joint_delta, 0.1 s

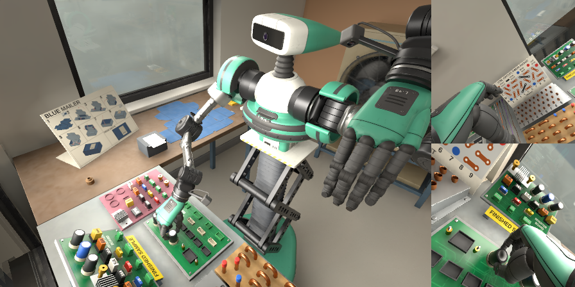R joints 46 21 -61 93 15 -76 58, 532 -24 47, 1 0 -100, 100 1 1, 14, tips 15 26 124, 15 68 125, 7 44 68, -10 41 61, -22 40 55. L joints 116 70 -61 92 85 -105 21, 438 388 539, 0 0 -100, -100 0 0, 96, tips 15 12 123, 21 -106 124, 4 -106 125, -13 -107 122, -28 -104 102. Torso joints 307. Base. Camera 775 449 783, -56 -60 -57, -73 69 0

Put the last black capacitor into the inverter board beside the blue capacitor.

R499501500500499501500501t500499500i500501500m500500500r500500500l500500500 B500500500
